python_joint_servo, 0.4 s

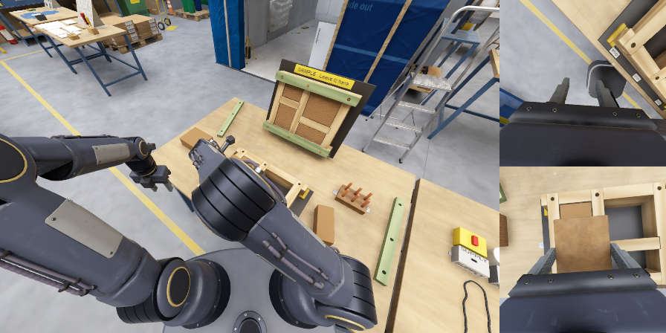R joints -71 65 -42 84 -7 50 85, 481 76 189, 39 -30 -87, -61 -80 0, 104. L joints 4 15 -15 112 -20 48 -6, 383 342 191, 0 -1 -100, 0 -100 1, 51. Torso joints 587. Base. Head 0 53. Camera 47 2 773, 61 0 -80, 0 -100 0
right.servo_j([-1.246, 1.136, -0.726, 1.470, -0.130, 0.867, 1.486])
right.gripper.move(0.104)
left.servo_j([0.068, 0.263, -0.265, 1.960, -0.349, 0.841, -0.100])
left.gripper.move(0.051)
torso.move(0.587)
base.move(0.000, 0.000, 0.000)
head.move(0.000, 0.918)

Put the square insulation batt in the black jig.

right.servo_j([-1.243, 1.235, -0.695, 1.413, -0.104, 0.847, 1.537])
right.gripper.move(0.094)
